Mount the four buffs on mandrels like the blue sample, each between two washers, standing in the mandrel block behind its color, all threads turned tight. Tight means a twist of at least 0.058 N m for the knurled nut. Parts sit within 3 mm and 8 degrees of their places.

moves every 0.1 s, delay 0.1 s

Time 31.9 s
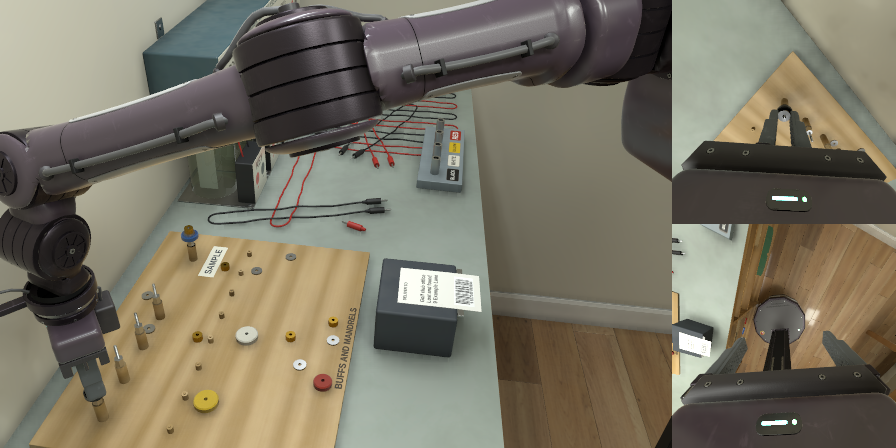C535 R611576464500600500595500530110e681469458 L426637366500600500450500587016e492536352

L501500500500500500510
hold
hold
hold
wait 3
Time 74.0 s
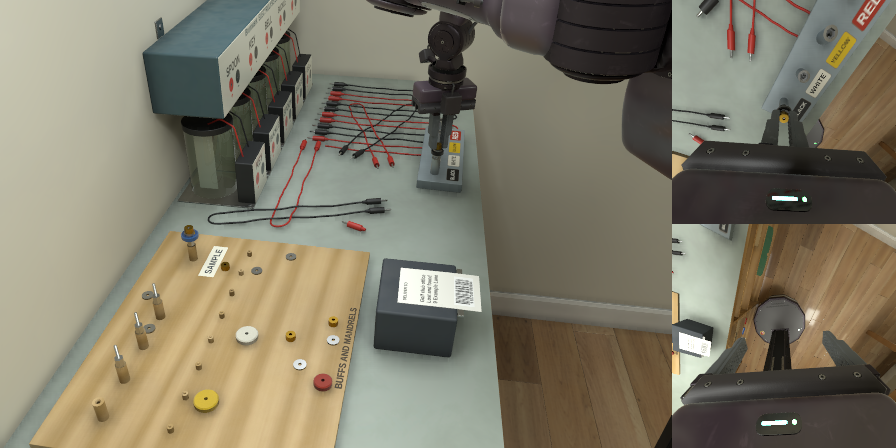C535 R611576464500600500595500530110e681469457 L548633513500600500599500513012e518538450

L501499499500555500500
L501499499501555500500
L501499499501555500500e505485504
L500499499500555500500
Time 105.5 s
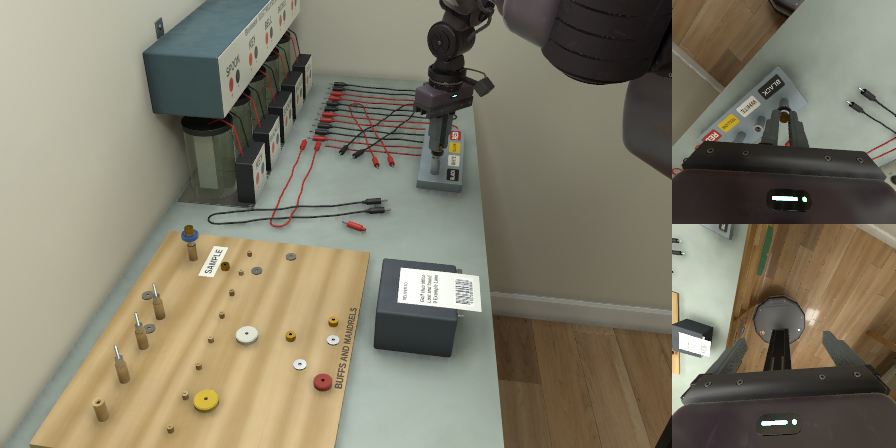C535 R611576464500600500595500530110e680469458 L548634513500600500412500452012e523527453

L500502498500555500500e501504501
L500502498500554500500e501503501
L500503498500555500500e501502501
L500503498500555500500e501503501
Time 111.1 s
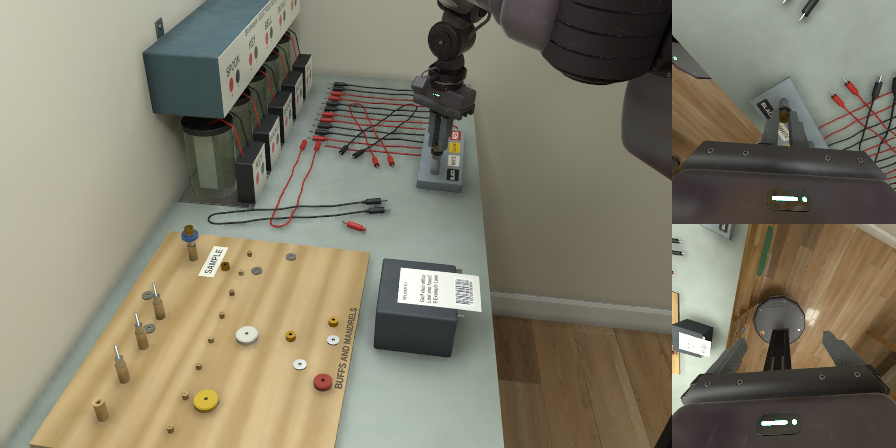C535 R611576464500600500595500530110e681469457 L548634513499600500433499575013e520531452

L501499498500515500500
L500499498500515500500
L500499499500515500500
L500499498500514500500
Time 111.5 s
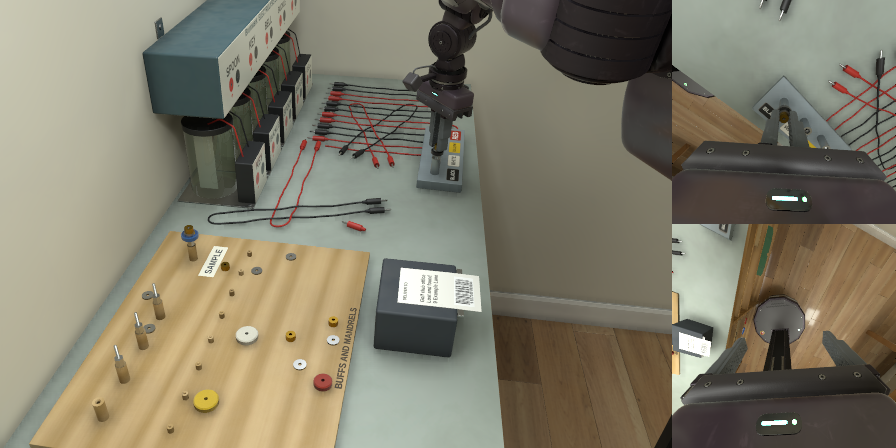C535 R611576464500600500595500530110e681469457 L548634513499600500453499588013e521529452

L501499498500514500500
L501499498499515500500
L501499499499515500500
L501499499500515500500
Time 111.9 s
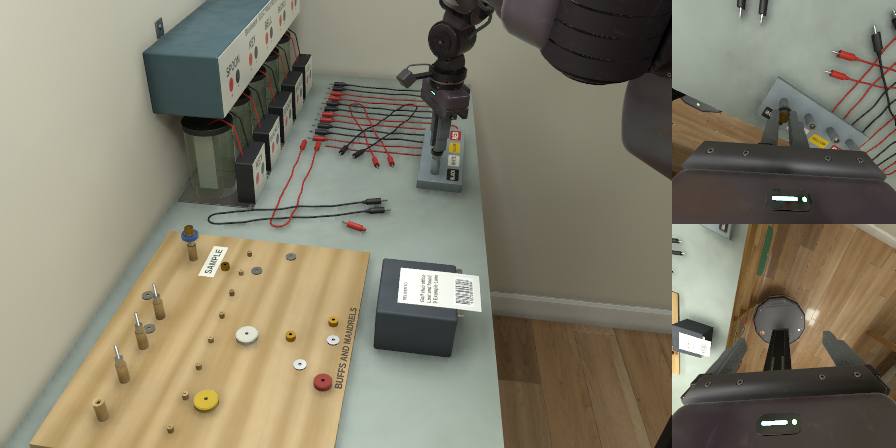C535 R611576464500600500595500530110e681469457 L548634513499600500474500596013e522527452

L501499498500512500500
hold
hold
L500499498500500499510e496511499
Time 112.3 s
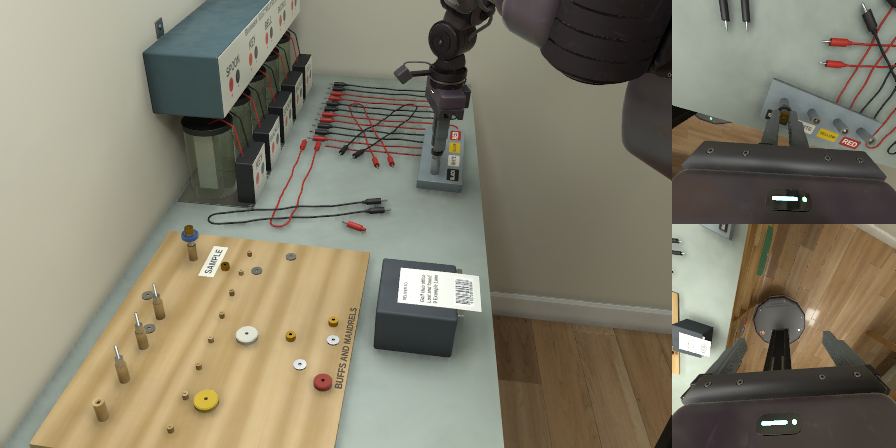C535 R611576464500600500595500530110e681469457 L548634513499600500490500599012e523526453

Le497512499
hold
hold
hold
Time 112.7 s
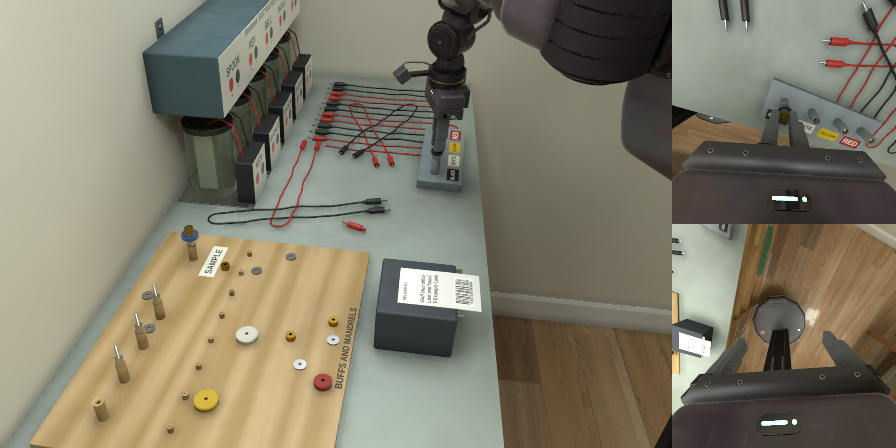C535 R611576464500600500595500530110e681469457 L548634513500600500490500600020e521529452

hold
hold
L500499500500476500500
L500499500500452500500
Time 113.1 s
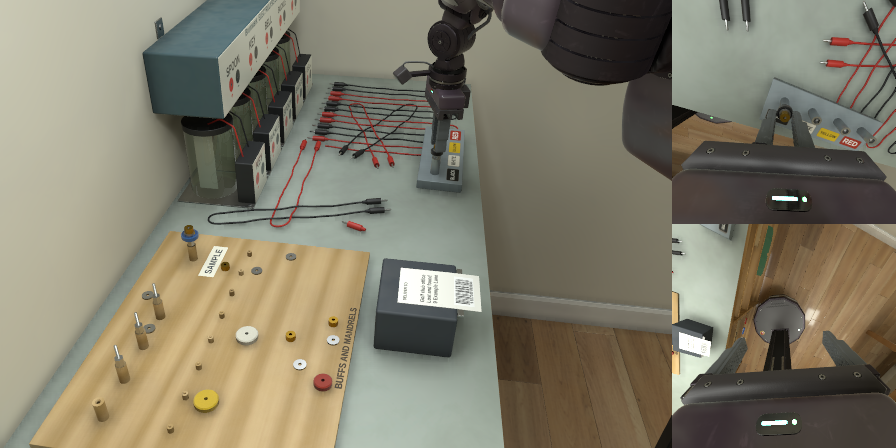C535 R611576464500600500595500530110e681469457 L548634513500600500490500599022e521529452

L500499500500445500500
L500499499500445500500
L500499499500444500500
L501499498500444500500e500511500
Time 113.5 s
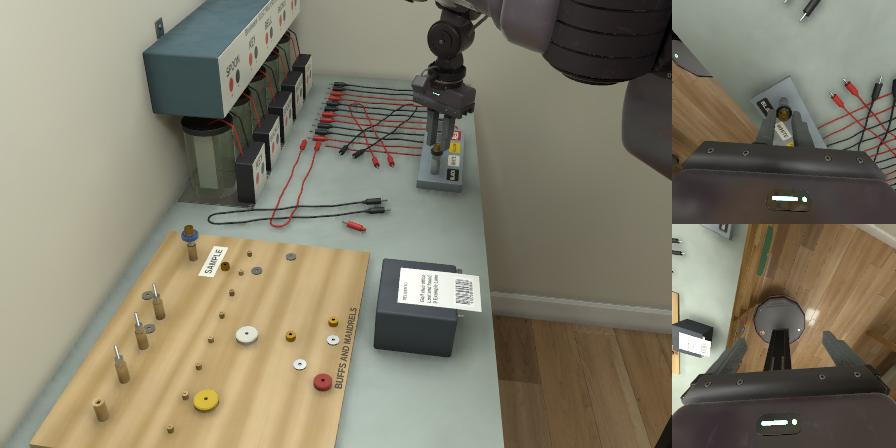C535 R611576464500600500595500530110e681469457 L548633513500600500423500563022e519535451

L501499498500444500500e501505500
L500500499500444500500e503502503
L501500499500444500500e503502502
L501499499500444500500e503501503
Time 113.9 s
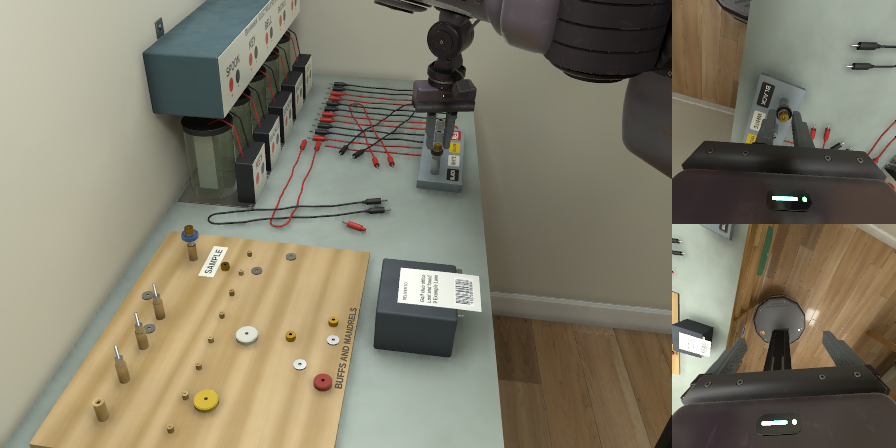C535 R611576464500600500595500530110e680469458 L548634513500600500402500482022e519537451

L500499499500444500500
L501499499500445500500e503502503
L500499498500445500500e503495503
L500498499500444500500
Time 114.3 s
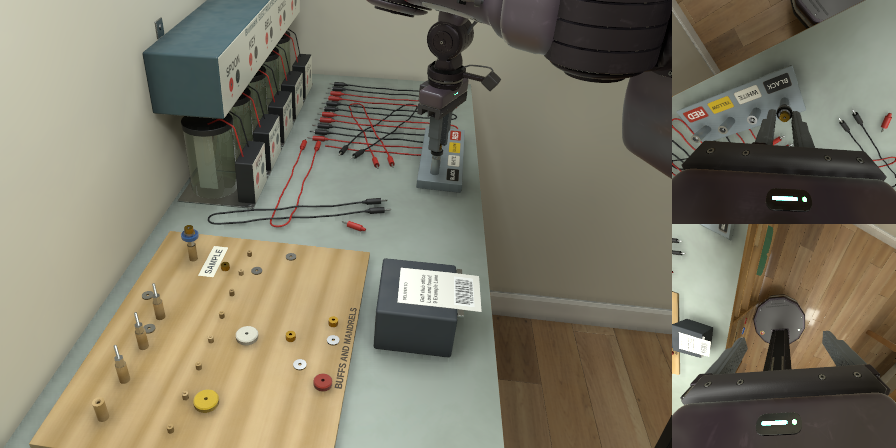C535 R611576464500600500595500530110e680469458 L548634513501600500449500414022e519538451

L500499499500444500500e502502501
L500500498500444500500e502500501
L501499499500445500500e503501502
L500499499499444500500e504501501
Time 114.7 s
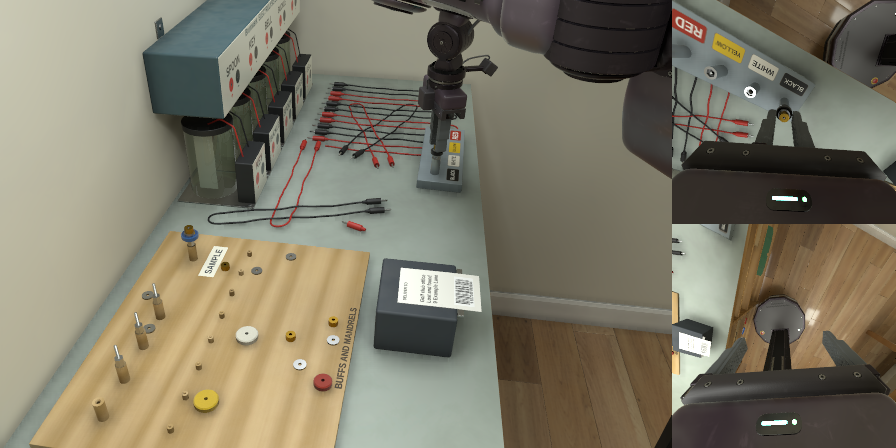C535 R611576464500600500595500530110e680469458 L548633513500600500531500405022e518537450

L500499499500444500500e503503503
L501499499500448500478e502501500
L501499498500468500500
L500499499500489500500
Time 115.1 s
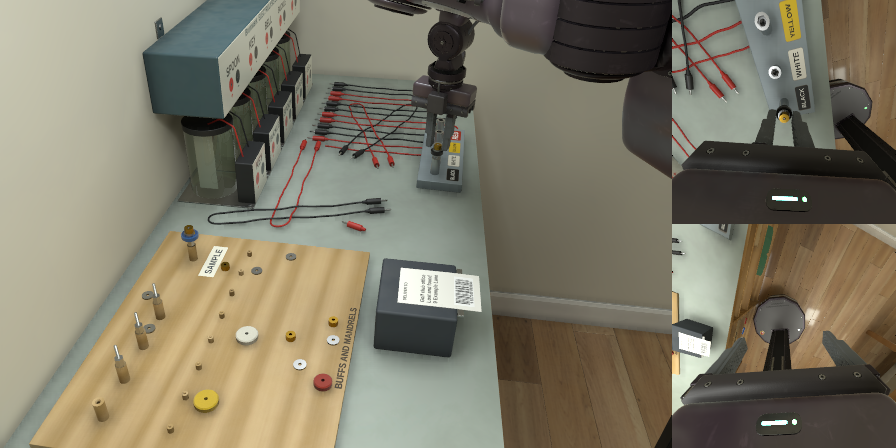C535 R611576464500600500595500530110e680469458 L548634513500600500592500460022e518538450

hold
hold
hold
L501500499500504500500e504497502
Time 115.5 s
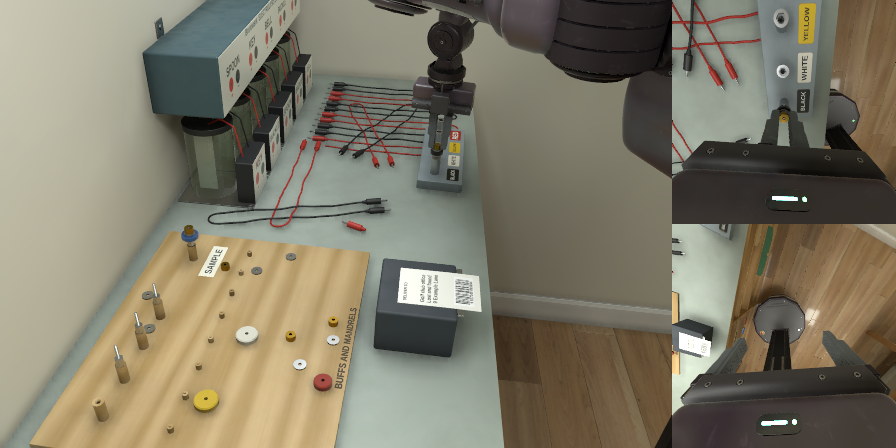C535 R611576464500600500595500530110e680469458 L548633513500600500595500469013e518538450

L501502499500523500500e505495502
L501505498500544500500
L500505498500553500500e507490504
L500504498500555500500e507488505
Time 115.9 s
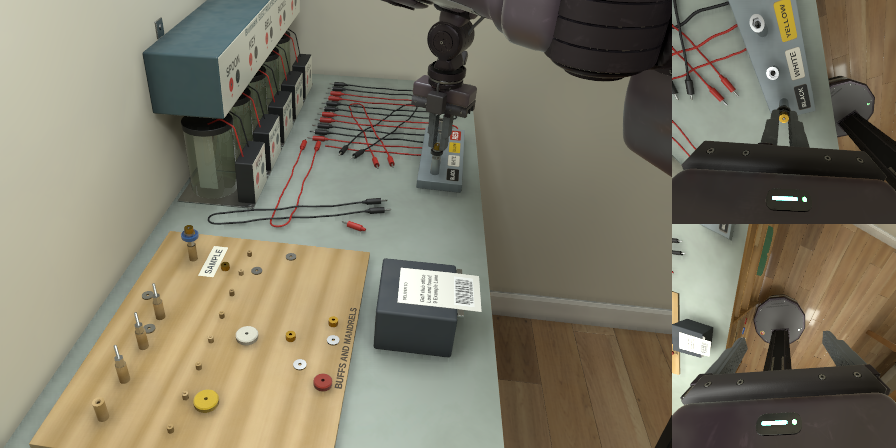C535 R611576464500600500595500530110e680469458 L548634513500600500579500439013e519536451

L500504498500555500500e506489505
L500504499500555500500e508488505
L500504499500555500500
L499503499500555500500e506494503
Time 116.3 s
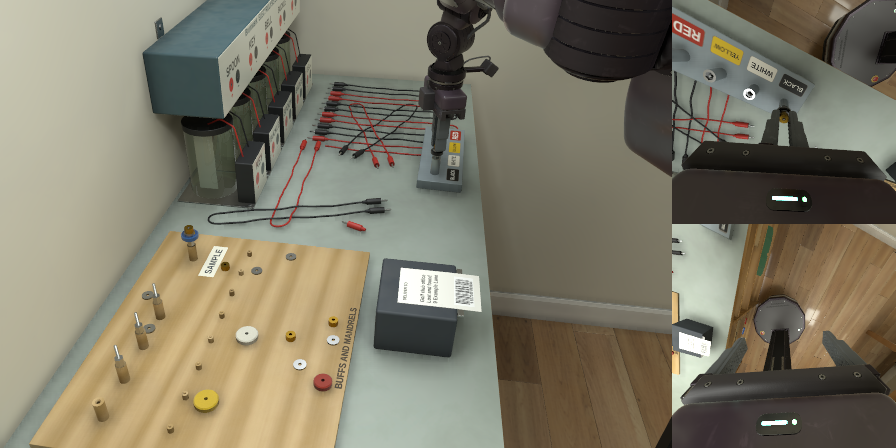C535 R611576464500600500595500530110e680469458 L548634513501600500508500400012e522529453

L499503499501555500500e505499502
L500503499501555500500e502500501
L500503499501555500500e501503501
L500503499501555500500e502507501
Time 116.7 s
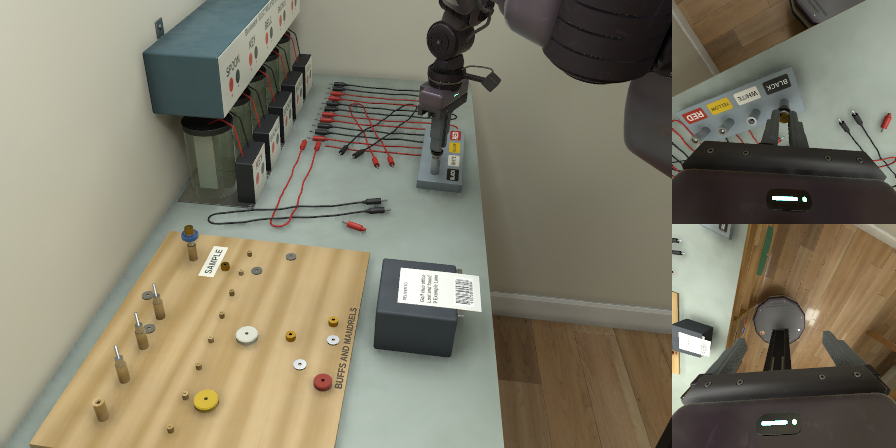C535 R611576464500600500595500530110e680469458 L548634513500600499432500427012e523526453

L500503499500555500500e500505501
L500503499500555500500e503503502
L500504499501555500500e501502501
L500503500501556500500e502503501
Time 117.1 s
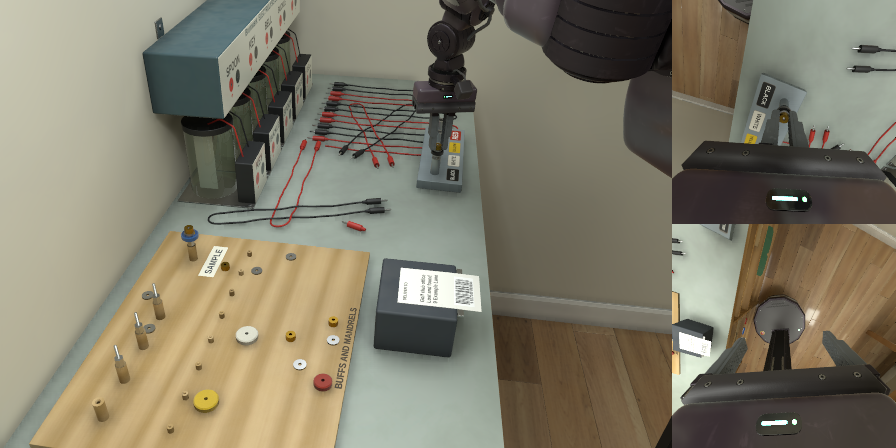C535 R611576464500600500595500530110e680469458 L548634513500600499400500500012e523527453

L500503500500556500500e501504501
L500503499500555500500e501504501
L500503499500555500500e501502501
L501503499500555500500e501503501
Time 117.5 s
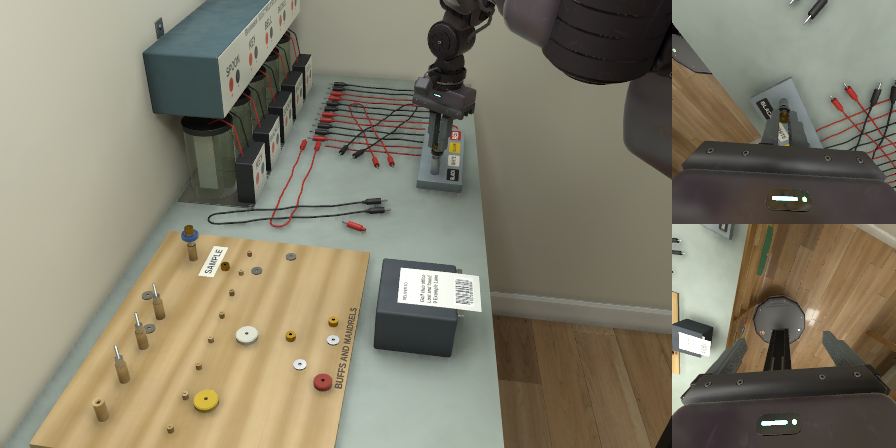C535 R611576464500600500595500530110e680469458 L548634513499600500434500575012e523527453

L501503499500555500500
L501503499500552499500
L501502499500536499500
L501501499500519500500
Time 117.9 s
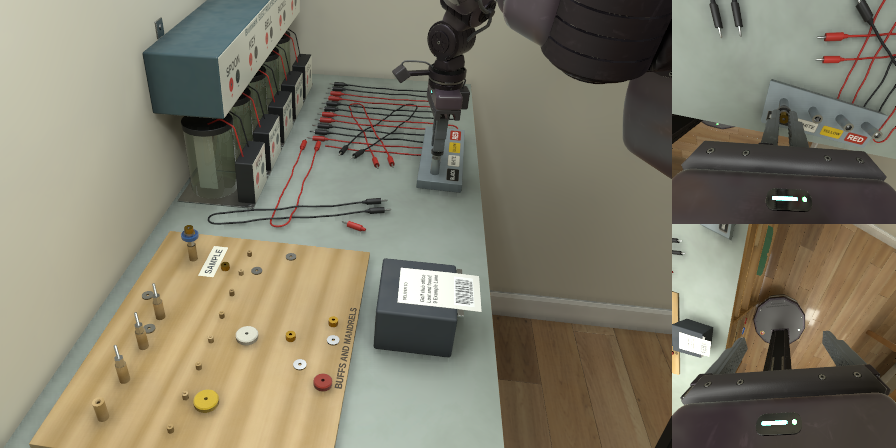C535 R611576464500600500595500530110e680469458 L548634513500600500508500600012e524525453

L501501499500513500500
L501501498501513500500
L501501498501508500500
L501501499500500500500
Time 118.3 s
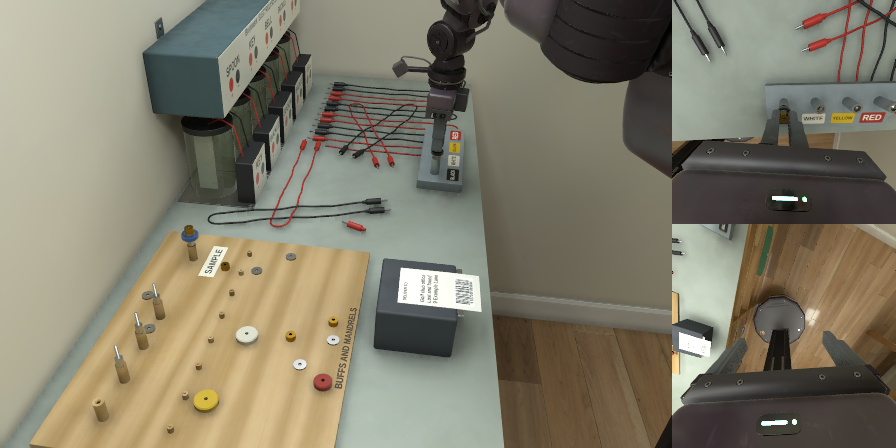C535 R611576464500600500595500530110e680469458 L548634513500600500532500595012e525522454

L501501499500484500500
L501501499500472500512
L500501499500479499500
hold
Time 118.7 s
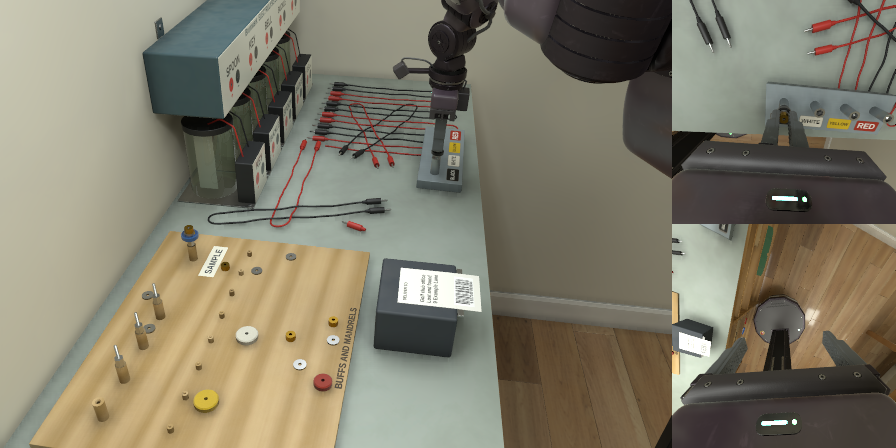C535 R611576464500600500595500530110e680469458 L548634513499600500509500600012e524525453

hold
hold
hold
L501498499500500500497
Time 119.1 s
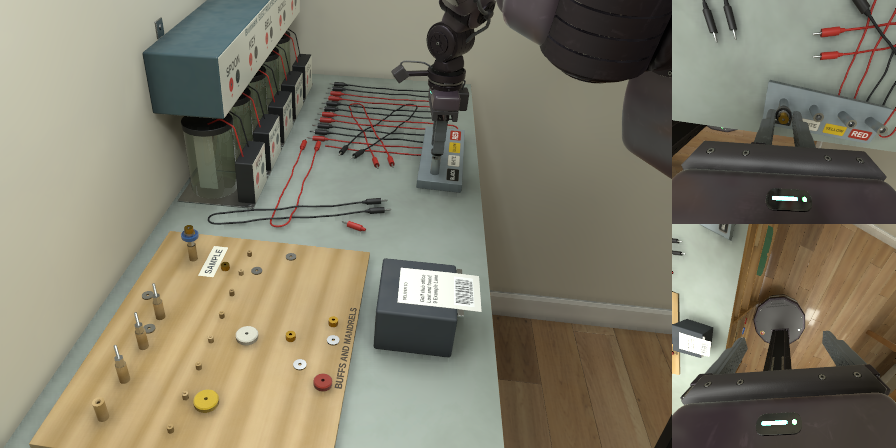C535 R611576464500600500595500530110e680469458 L548634513500600500506500600024e524525453

L501497499500496500500
L500497499500477500500
L500499498500458500500
L500500498500450500500
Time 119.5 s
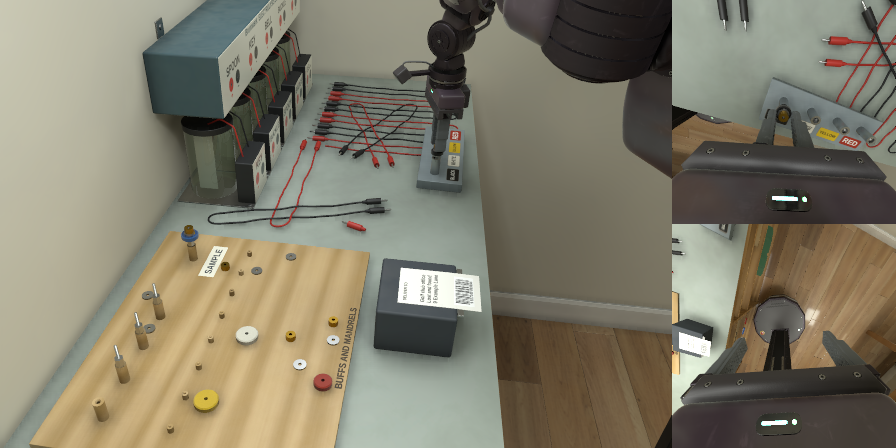C535 R611576464500600500595500530110e680469458 L548634513500600500482500598021e523526453

L500500499500448500500
L500499499500447500500
L500499499500451501479
L500499499500471501500
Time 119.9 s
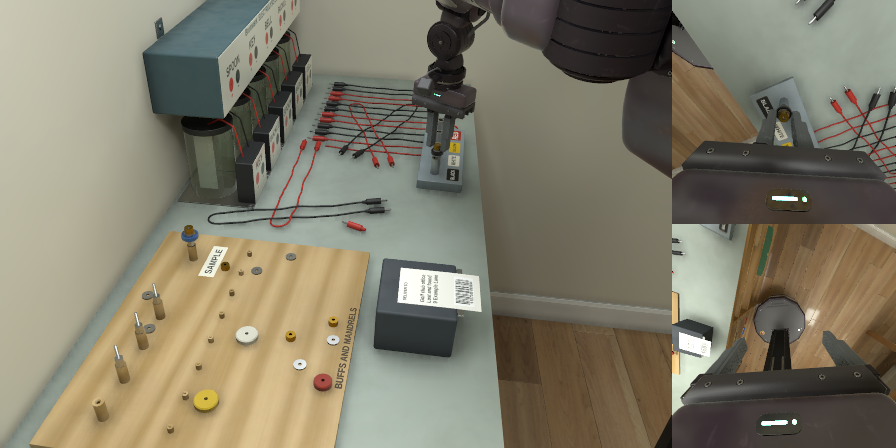C535 R611576464500600500595500530110e680469458 L548634513500600500417500556014e520532452

L500499499500490500500
hold
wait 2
L501499499500500500504
hold
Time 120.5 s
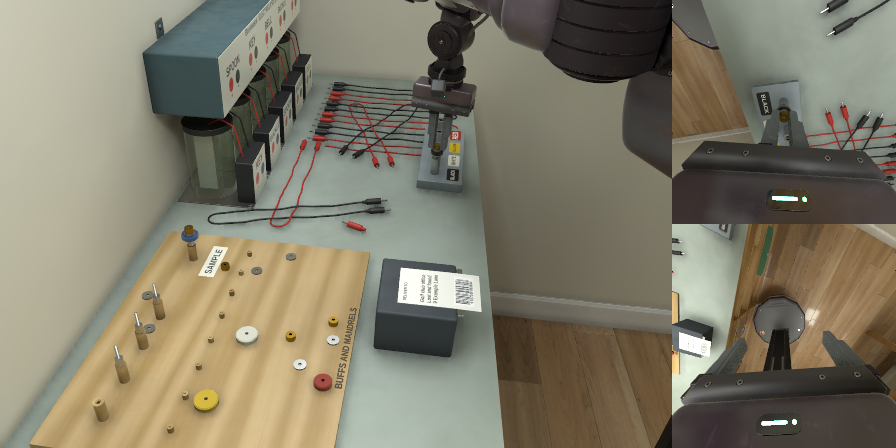C535 R611576464500600500595500530110e680469458 L548634513500600499409500540013e520534452

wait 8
L500500498500504500500
L500500498500510500500
L500499499500514500500
L501499499500515500500
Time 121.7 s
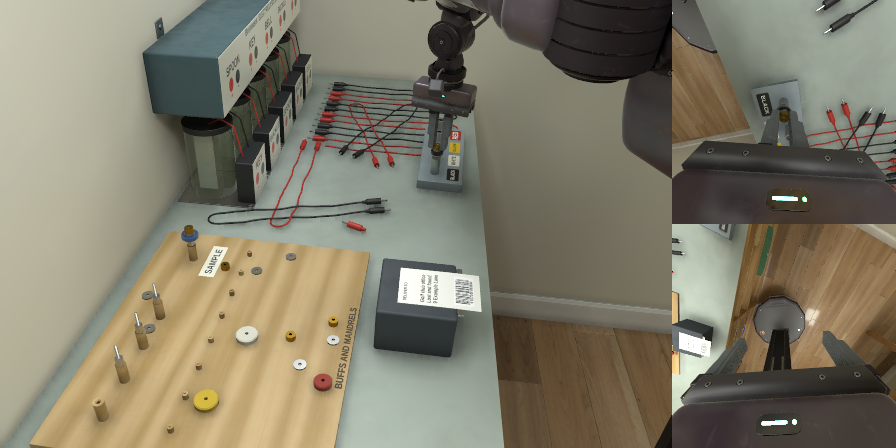C535 R611576464500600500595500530110e680469458 L548634513500600499412500547013e520533452

L501499499500515500500
L500499498500515500500
L500500498500515500500
L500500498500515500500
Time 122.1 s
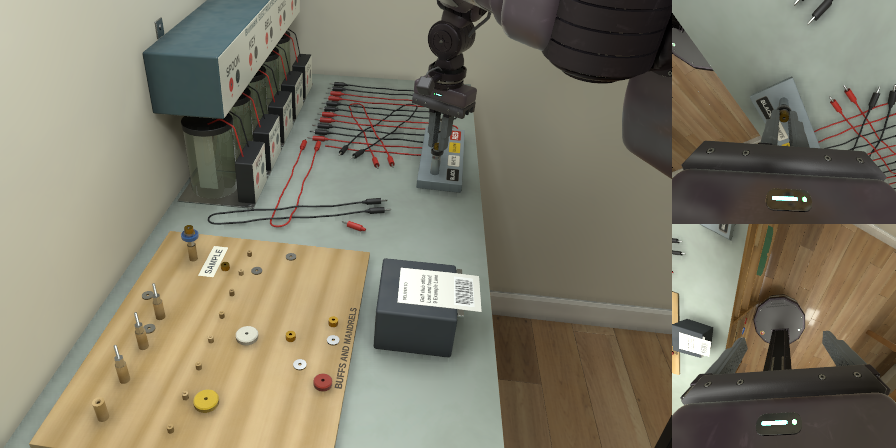C535 R611576464500600500595500530110e680469458 L548634513499600499425500566013e521532452

L500499499500515500500
L500499499500514500500
L500499499500514500500
L500499499500515500500
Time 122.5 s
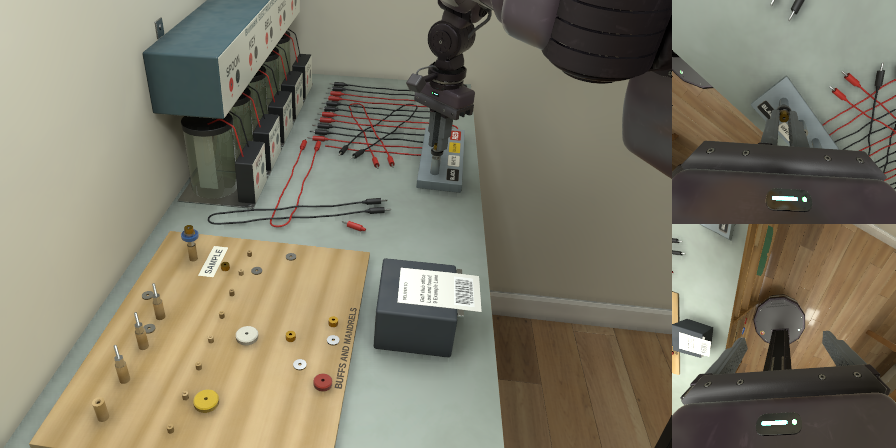C535 R611576464500600500595500530110e680469458 L548634513500600499442500582013e521530452

L500499499500494500500
hold
hold
hold
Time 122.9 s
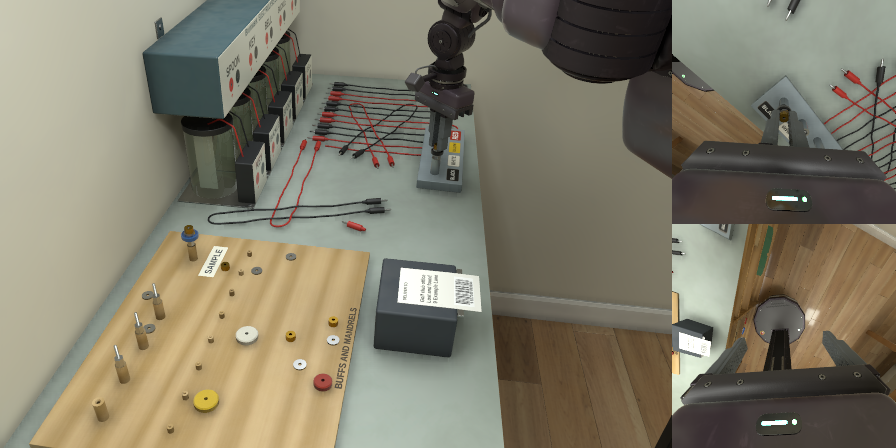C535 R611576464500600500595500530110e680469458 L548634513500600499443500582012e522530452

hold
L500499499500500500510
hold
hold
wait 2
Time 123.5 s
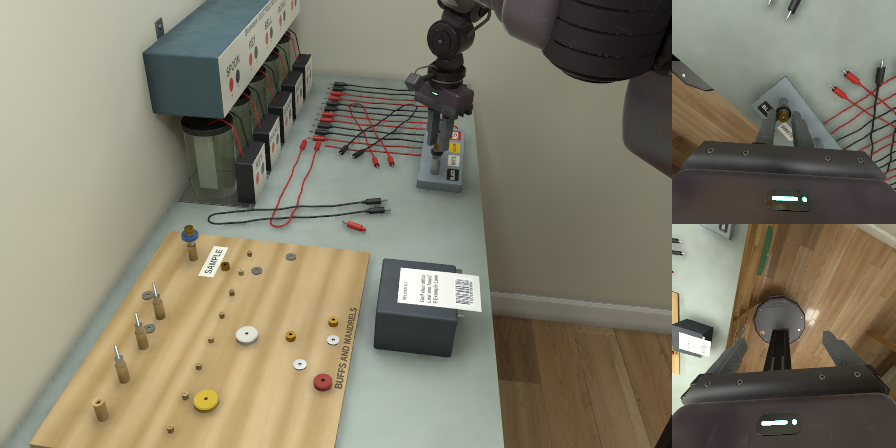C535 R611576464500600500595500530110e680469458 L548634513500600499443501582022e522530452

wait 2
L501499498500489500500
L501499498500470500500
L500500499500457500500
L500499499500464500500
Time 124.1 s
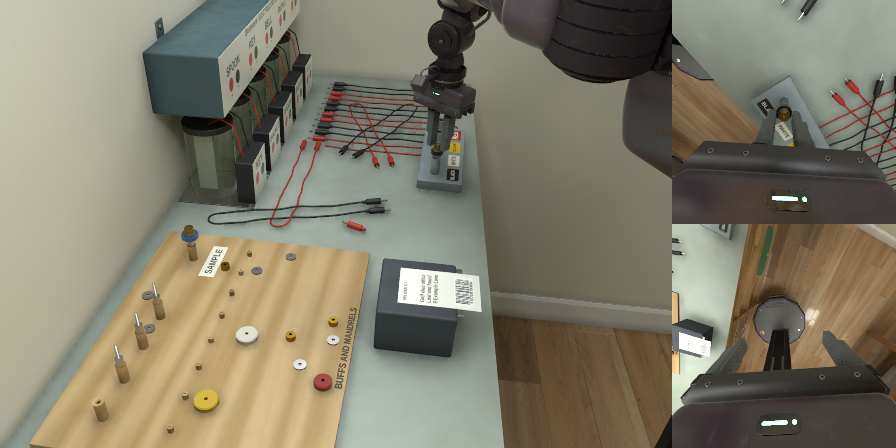C535 R611576464500600500595500530110e680469458 L548633513500600499426501568022e521532452

L500499498500483500500
hold
hold
hold
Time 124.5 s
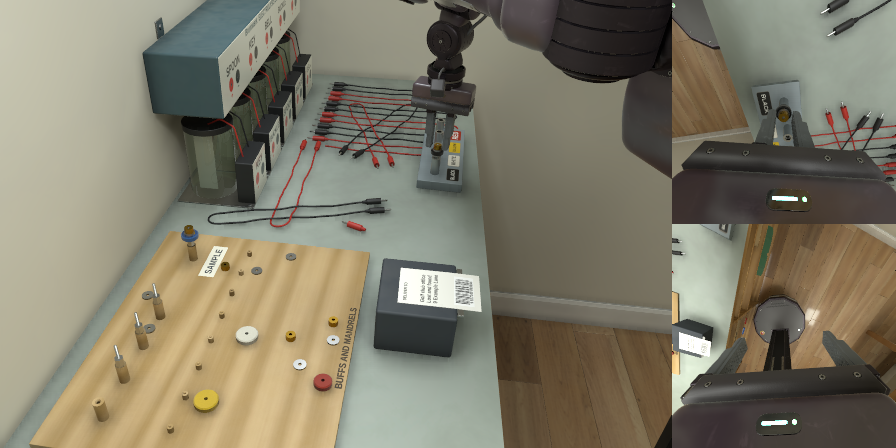C535 R611576464500600500595500530110e680469458 L548633513500600499408501540022e520534451

hold
L500500499500500500493
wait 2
L501499498500500500493
hold
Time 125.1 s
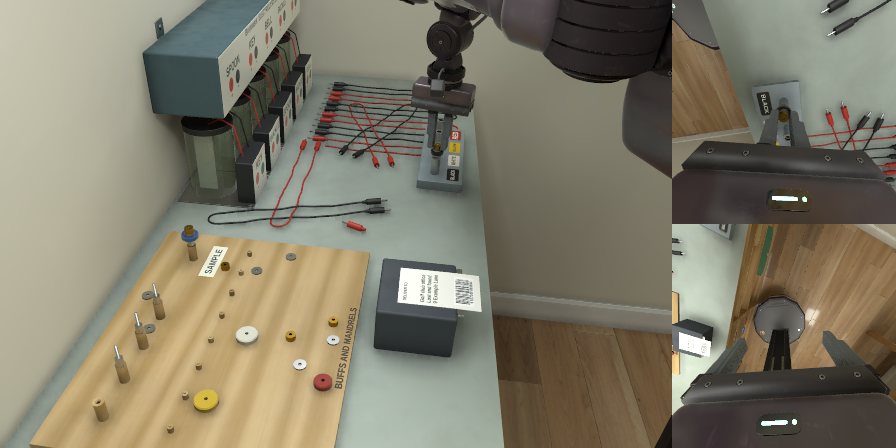C535 R611576464500600500595500530110e680469458 L548634513500600499408501540015e520534452

L500499499500500500495
L500499499
L500499498500500500495
L500499498500500501504
hold
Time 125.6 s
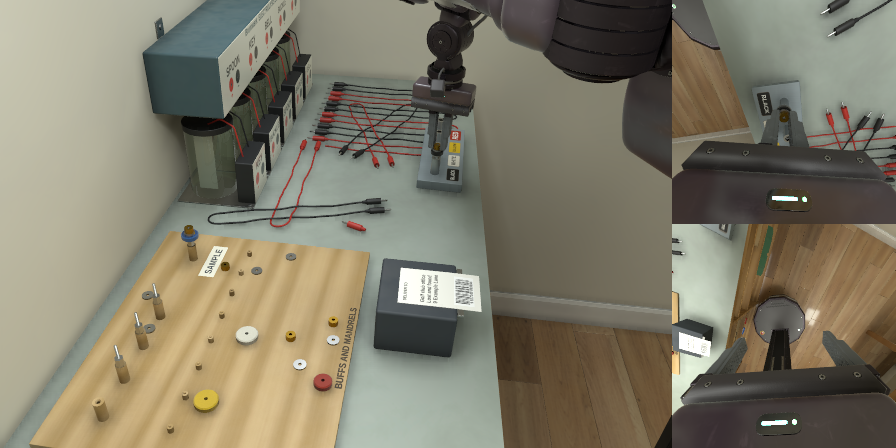C535 R611576464500600500595500530110e680469458 L548634513500600499408501540013e520534452

hold
L500499499
hold
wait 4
L500499499501503500500
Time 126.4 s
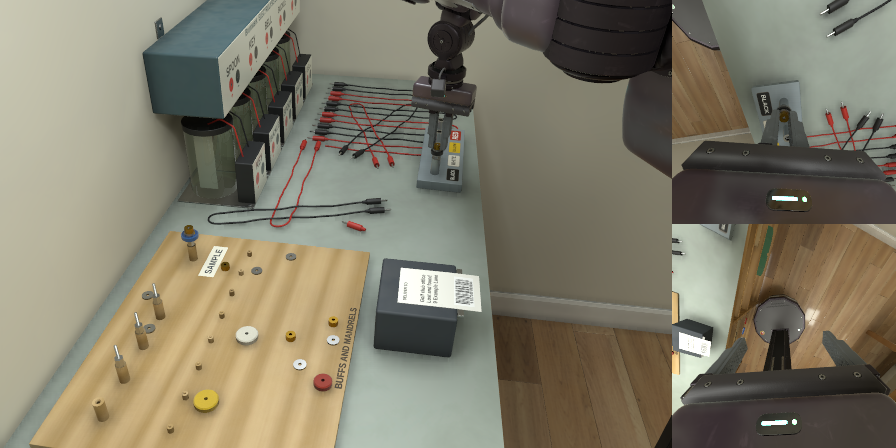C535 R611576464500600500595500530110e680469458 L548634513500600499408500540013e520534452

L500499499501507500500
L500499499500509500500
L500499499500509500500
L500499499500509500500
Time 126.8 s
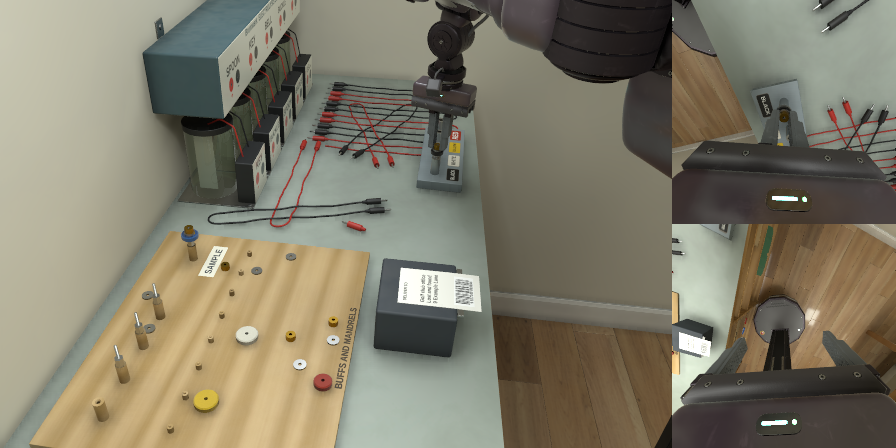C535 R611576464500600500595500530110e680469458 L548634513500600499414500551013e520534452

L500499499500510500500
L500499499500510500500
L500499499500509500500
L500499499501507500500
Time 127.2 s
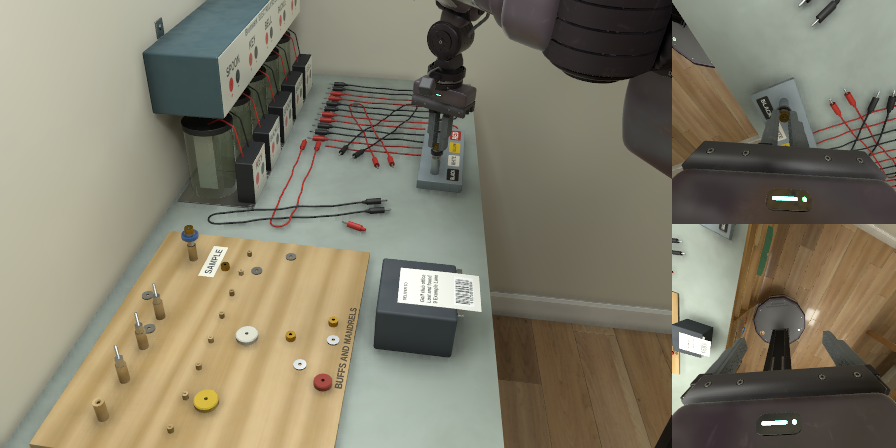C535 R611576464500600500595500530110e680469458 L548634513500600499421501562013e521533452

L500499499500497500500
hold
hold
hold
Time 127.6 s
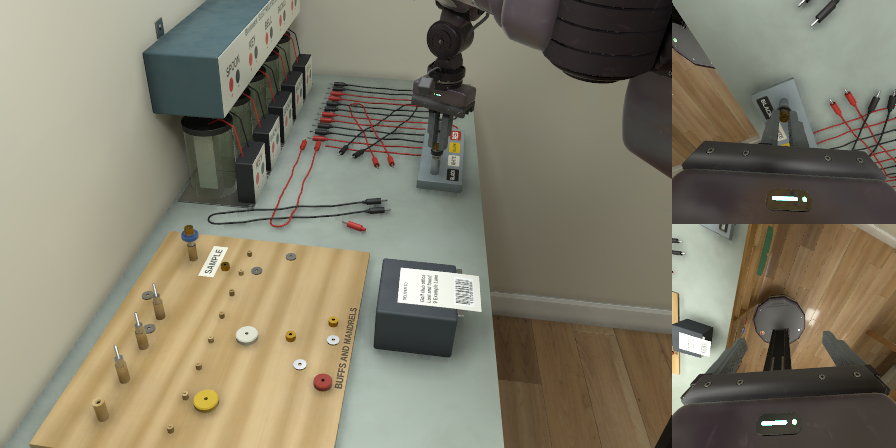C535 R611576464500600500595500530110e680469458 L548634513500600498421501561013e521533452

hold
L500499499501500500510
L500499499500500500509
hold
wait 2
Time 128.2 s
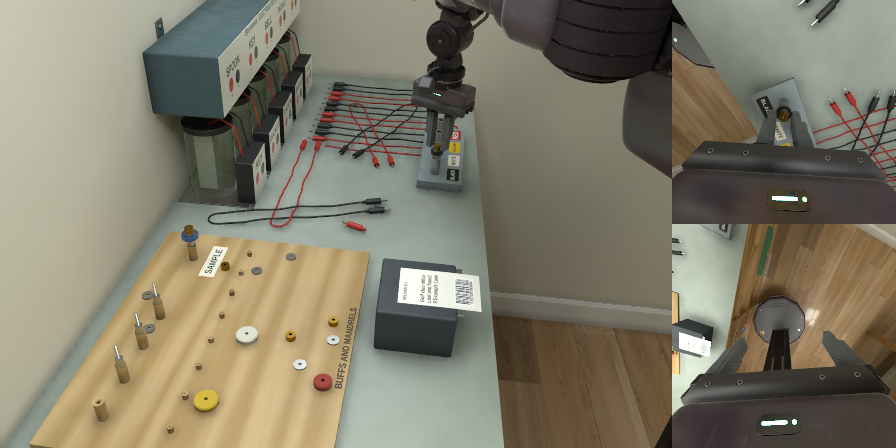C535 R611576464500600500595500530110e680469458 L548634513500600498421501561023e521533452

hold
hold
hold
hold
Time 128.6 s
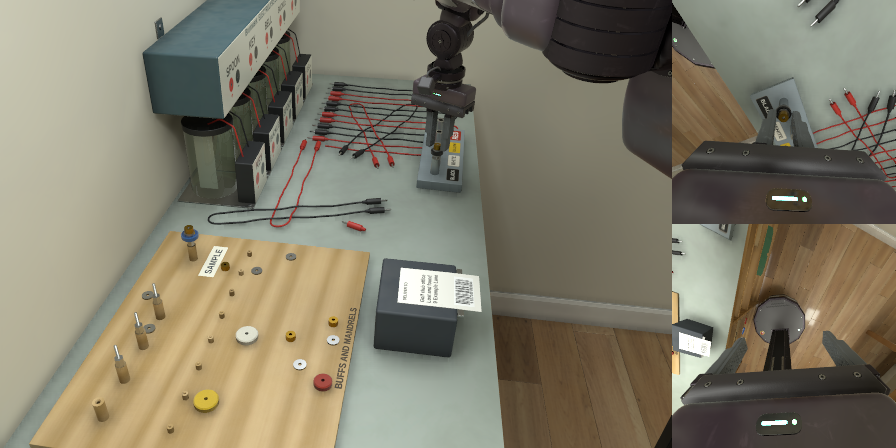C535 R611576464500600500595500530110e680469458 L548634513500600498421501561022e521533452

hold
L501499498502500500478
L501499498502498501500
L501499498501490500500
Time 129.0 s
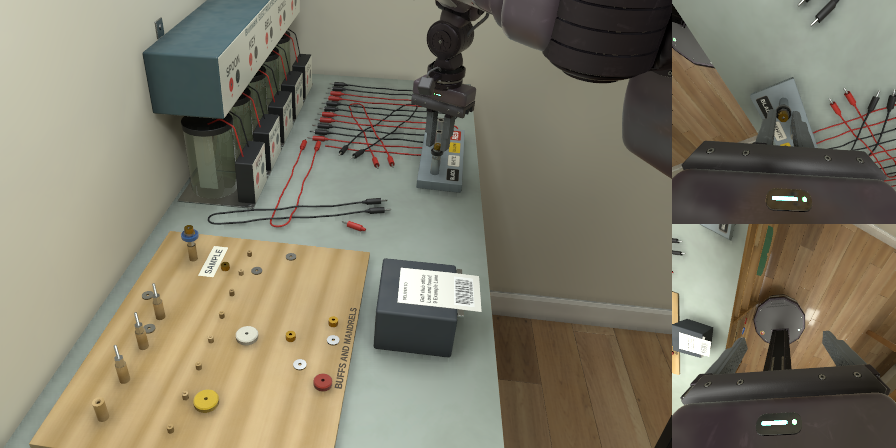C535 R611576464500600500595500530110e680469458 L548634513500600500420500561022e520533452

L501500498501482500510
L500500498500486500511
hold
hold
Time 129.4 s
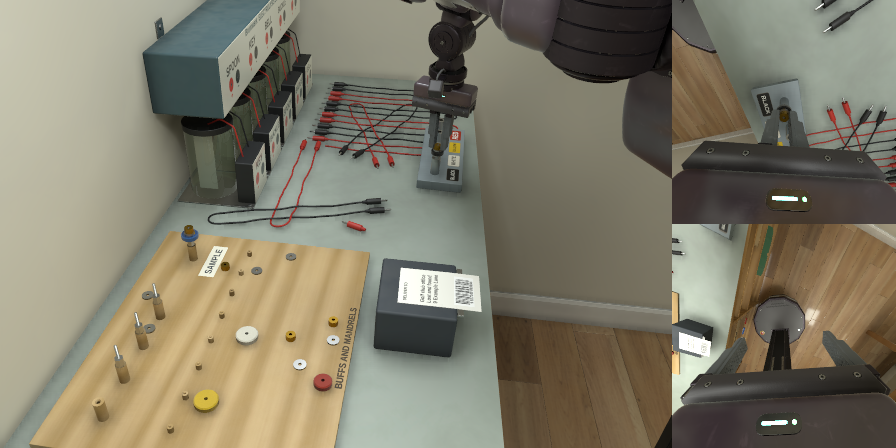C535 R611576464500600500595500530110e680469458 L548633513500600501411500545013e519534451

hold
hold
hold
hold
L500493499
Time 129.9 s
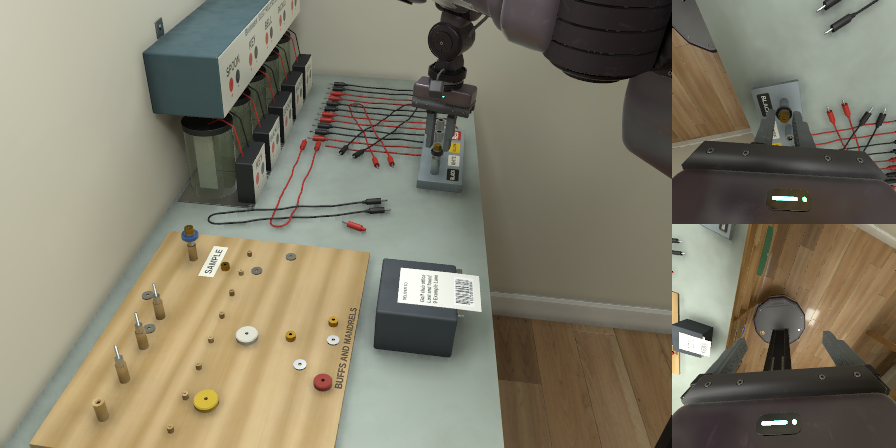C535 R611576464500600500595500530110e680469458 L548634513500600500411500545024e519534451

L499488497500498500500
L495485487500491500503
L489485475500483500500
L481487462500475500500e467489474
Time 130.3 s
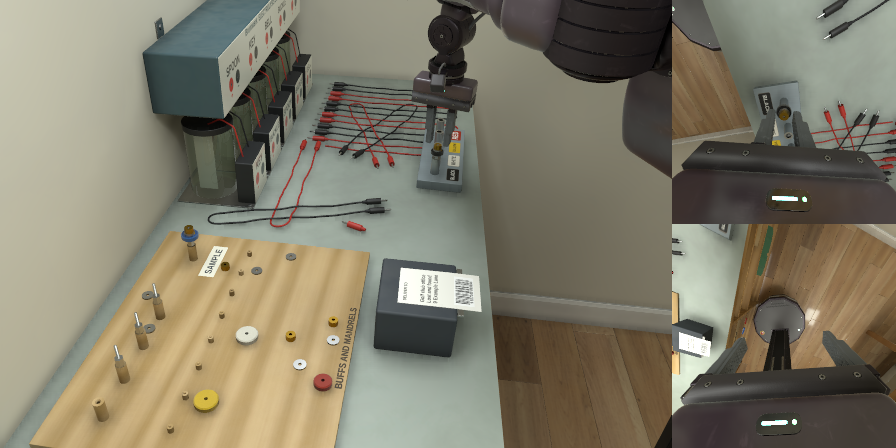C535 R611576464500600500595500530110e680469458 L547630511500600500408500539024e516532449

L475492451500470500500e463489466
L473496446500468500500
L473498445500467500500
L474500444499467500500
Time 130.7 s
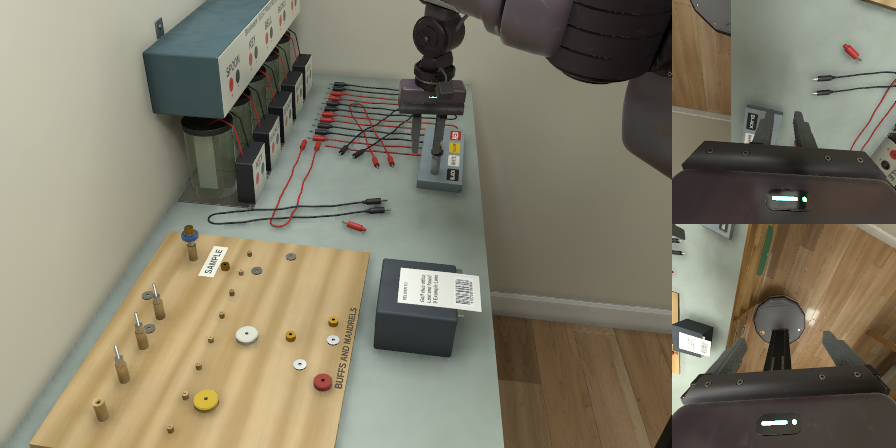C535 R611576464500600500595500530110e681469458 L537626491499600501400499497027e500529433

L474501445499467500500
L474502446499466500500
L474503446500466500500
L473504445500467500500
